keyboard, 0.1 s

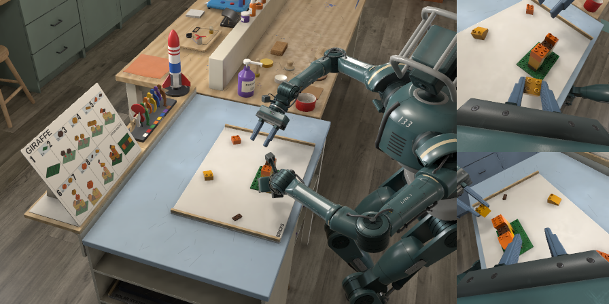R 132 1099 1469, -49 65 -58, -77 0 64, 48. L 160 1129 1260, -9 70 71, 99 -1 14, 31. Base. Camera 1221, 1 62 79, 100 -2 0

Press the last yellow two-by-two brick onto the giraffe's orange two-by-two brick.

R> a7 f5 w18 e4 L> a3 r6 w7 e4 x31
